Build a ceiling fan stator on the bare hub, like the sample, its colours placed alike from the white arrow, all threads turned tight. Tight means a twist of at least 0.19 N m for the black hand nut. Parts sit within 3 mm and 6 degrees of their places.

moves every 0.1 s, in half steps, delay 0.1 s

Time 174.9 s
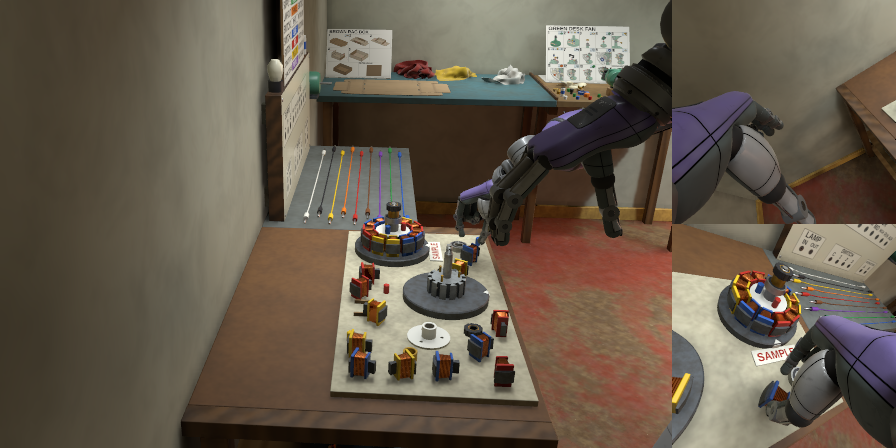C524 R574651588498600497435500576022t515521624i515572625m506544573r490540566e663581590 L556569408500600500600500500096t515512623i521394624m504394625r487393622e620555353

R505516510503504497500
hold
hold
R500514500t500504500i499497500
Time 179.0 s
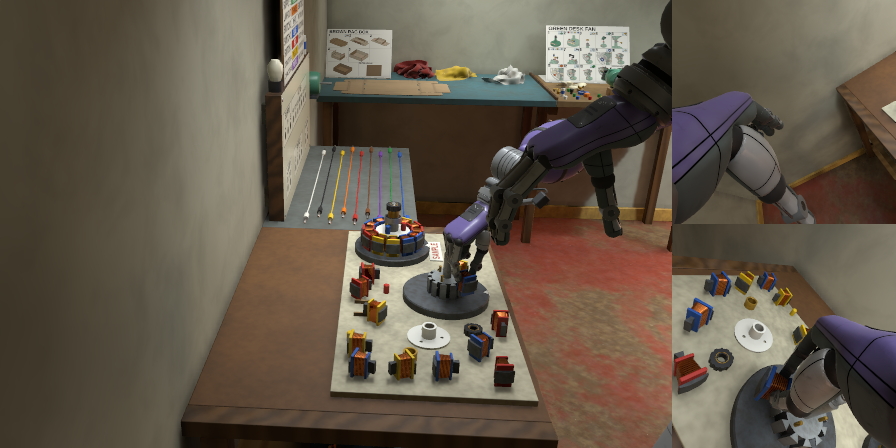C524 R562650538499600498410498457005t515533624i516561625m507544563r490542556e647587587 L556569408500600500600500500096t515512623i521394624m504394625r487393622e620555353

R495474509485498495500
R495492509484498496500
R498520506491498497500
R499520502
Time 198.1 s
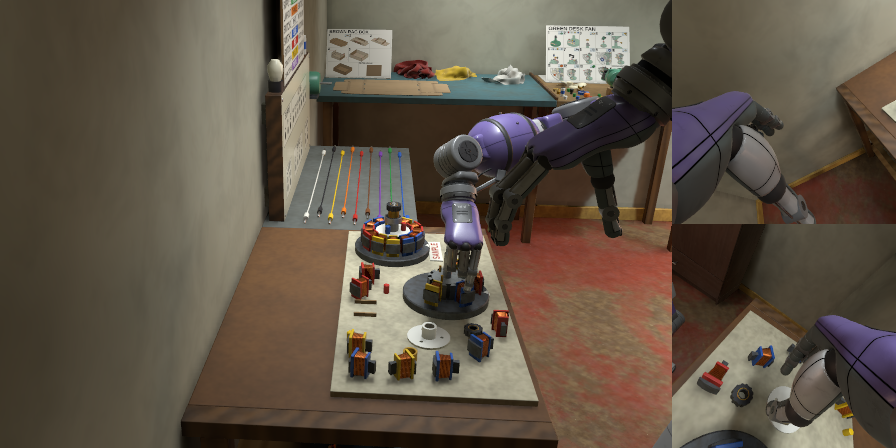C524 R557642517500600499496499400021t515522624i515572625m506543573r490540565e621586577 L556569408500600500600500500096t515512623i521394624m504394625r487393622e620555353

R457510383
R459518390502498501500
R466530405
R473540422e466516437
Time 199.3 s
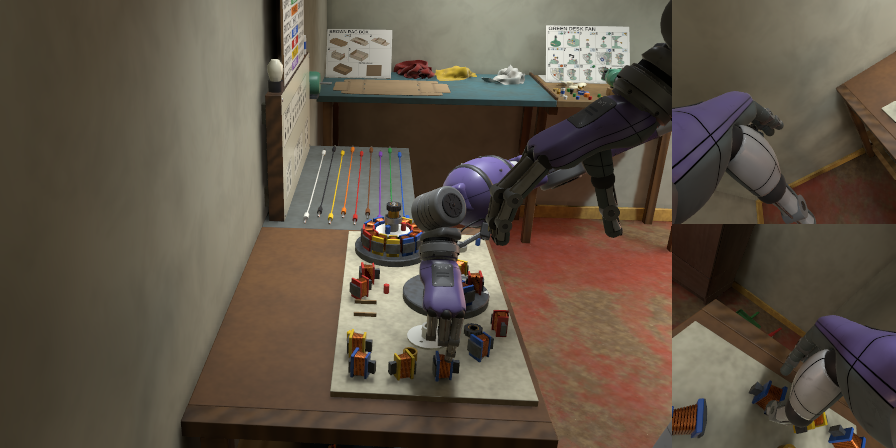C524 R546654483500600500497500400021t515522624i515572625m506543574r490540566e602596550 L556569408500600500600500500096t515512623i521394624m504394625r487393622e620555353

R498528499i500495500
R498524499t500503501i500495500
R499516502t500503501i500495500
R500508500t500504500i500495500
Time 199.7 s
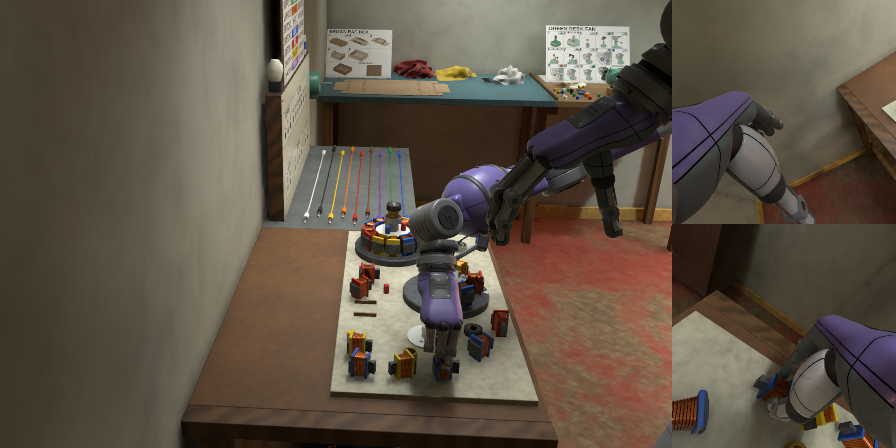C524 R545660483500600500497500400014t515525624i515567626m506543574r490540566e602598548 L556569408500600500600500500096t515512623i521394624m504394625r487393622e620555353

Rt500506500i500494500
Rt500506500i500494500
Ri500496500
Rt500503499i501495499
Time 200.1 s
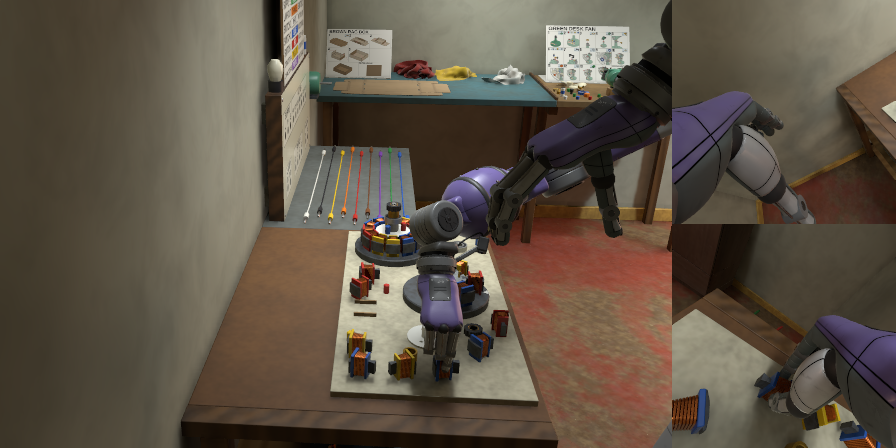C524 R545660483500600500497500400007t515530625i515562626m506543574r490540566e602599547 L556569408500600500600500500096t515512623i521394624m504394625r487393622e620555353

Rt501509497i502490496m500500498r500500498
Rt501514495i502485494m500500497r500500497
Rt501515495i502485495m500500497
Rt501516495m500500497r500500497
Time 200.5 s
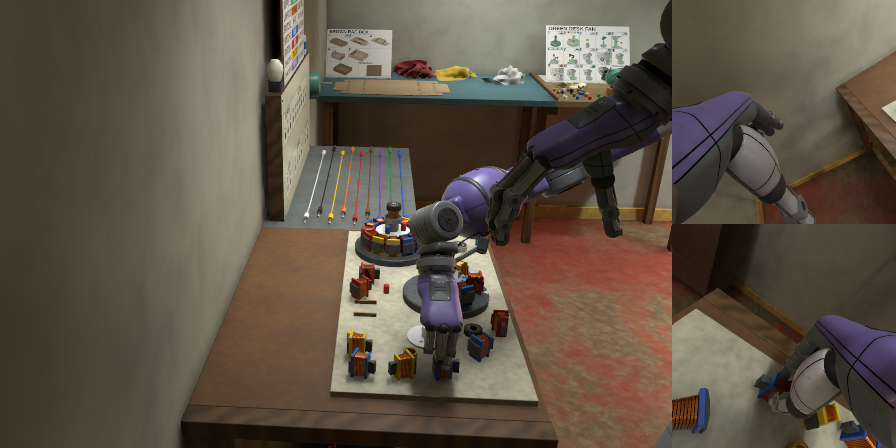C524 R545660483500600500497500400006t515530624i516560625m506543572r490540564e602599547 L556569408500600500600500500096t515512623i521394624m504394625r487393622e620555353

R500496500m500500497r500500497
R499482502500502500500t502515496m500500497
R495466507499504502500m500500497r500500497
R487452529500512500500
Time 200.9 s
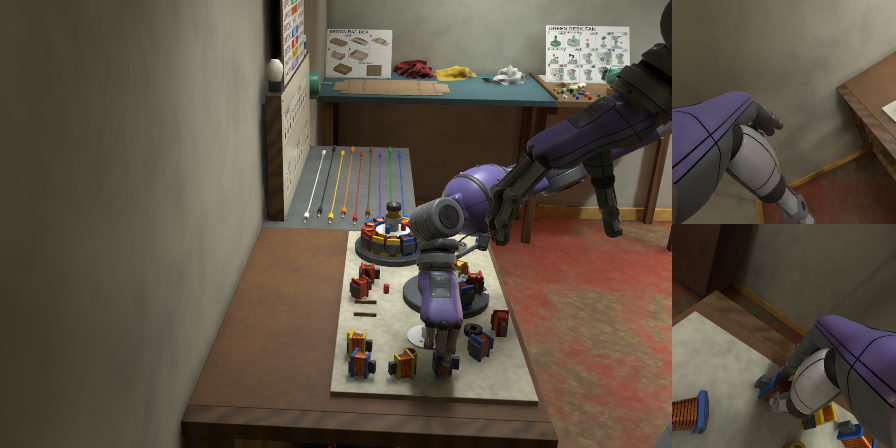C524 R545658483500600500496500400006t515531624i515560626m506544569r490540561e602598548 L556569408500600500600500500096t515512623i521394624m504394625r487393622e620555353

R478444556500522500500m500500497r500501497
R472444583500532500500
R472452602500540500500m500500497r500501498
R478460615501546498500
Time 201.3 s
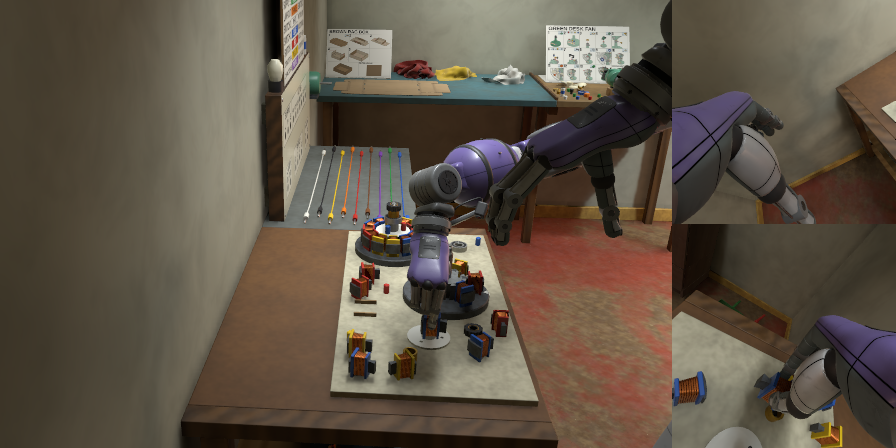C524 R540646497500600500477500403006t515531624i515561626m506544566r490541557e605593557 L556569408500600500600500500096t515512623i521394624m504394625r487393622e620555353

R484466620501548498500e544466571
R494474621500550500500m500501498r500501499
R504478625500552500500
R515486624501550498500
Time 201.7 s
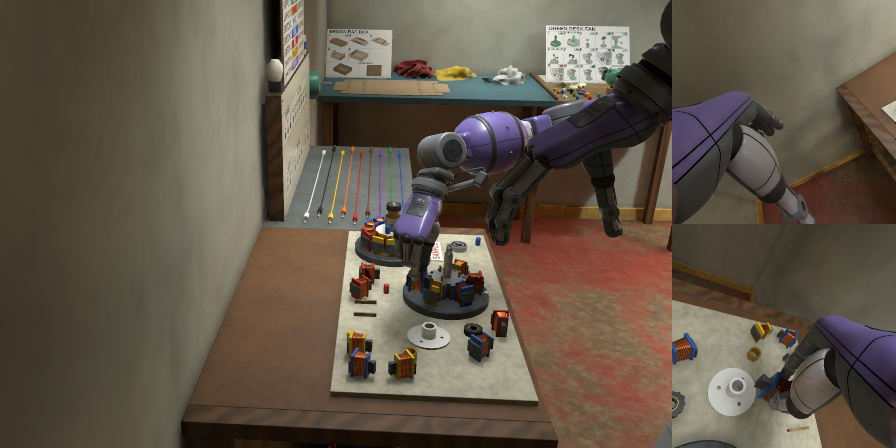C524 R537640520500600500447500415006t515531624i515561626m506544564r490542556e614587573 L556569408500600500600500500096t515512623i521394624m504394625r487393622e620555353

R522492623503550499500
R533504616500544500500
R541512615500542500500
R541530593500534500500
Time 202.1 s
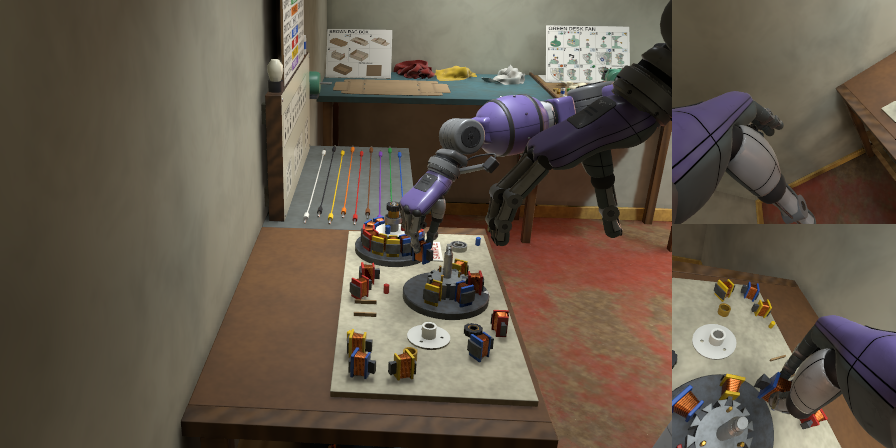C524 R543639550501600500418501443006t515531624i515561626m506545563r490543556e629580585 L556569408500600500600500500096t515512623i521394624m504394625r487393622e620555353

R535544568502526501500
R521548535503514499500
R507540511
R500524500
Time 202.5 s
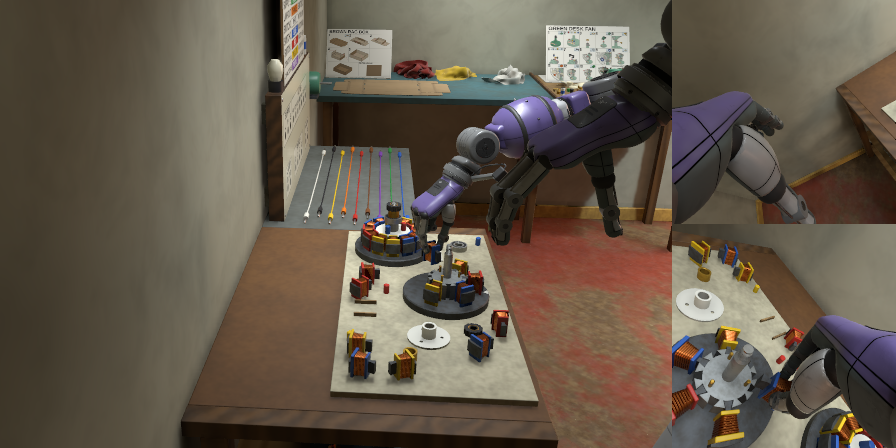C524 R549648562501600501410501457006t515531624i515561626m506545563r490543556e638576590 L556569408500600500600500500096t515512623i521394624m504394625r487393622e620555353

R500508500500500500500
hold
R501500498
hold
